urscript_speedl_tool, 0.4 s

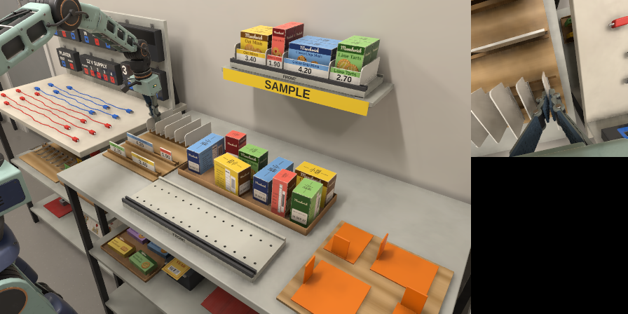R -316 592 1260, 10 99 13, -80 0 61, 2. Base. Camera 665, 0 52 85, 100 1 0

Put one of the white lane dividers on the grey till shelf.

speedl(in_tool([-0.012, 0.000, -0.082, 0.00, 0.00, 0.00]), a=5)
rq_move(255)
set_base([0.000, 0.000, 0.000])
